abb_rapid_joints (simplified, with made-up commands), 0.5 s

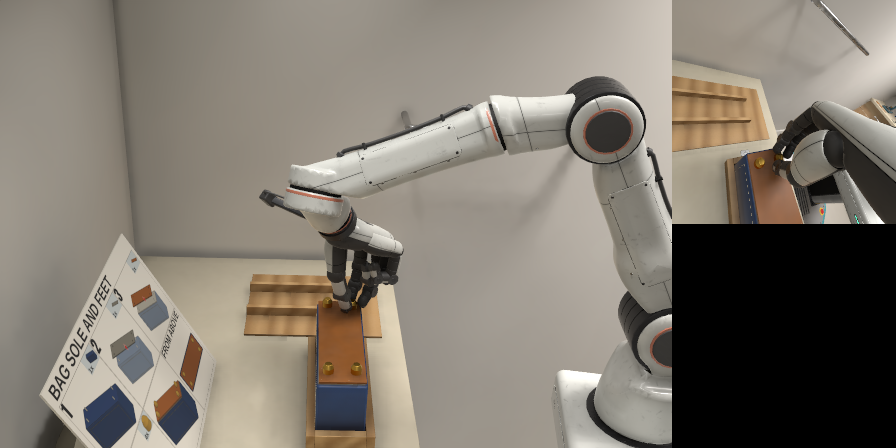R joints -3 20 95 -64 107 98, 557 -94 141, 1 0 -100, -52 -86 0, 11, tips 20 50 176, 34 81 178, 9 83 178, -14 58 89, -30 57 81. Torso joints 435. Base. Camera 432 1058 862, 12 -89 -45, -99 -16 4
MoveAbsJ [-3.2,19.8,95.1,-63.8,106.8,97.8], v10, fine, tool0;
g_MoveTo 10.8;
Set_thumb [20.2,49.9,176.5];
Set_index [34.0,80.9,178.3];
Set_middle [8.8,83.0,177.8];
Set_ring [-14.0,58.0,89.4];
Set_little [-29.9,56.5,80.7];
Set_torso [435.2];
Set_base [0.0,0.0,0.0];

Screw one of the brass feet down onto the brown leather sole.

MoveAbsJ [-1.9,-0.8,120.9,-60.2,58.5,73.6], v300, fine, tool0;
g_MoveTo 6.7;
Set_thumb [21.3,52.9,176.4];
Set_index [33.9,77.8,178.2];
Set_middle [8.8,81.3,177.7];
Set_ring [-14.0,57.0,93.4];
Set_little [-29.9,55.5,84.7];
Set_base [-0.1,0.0,0.0];
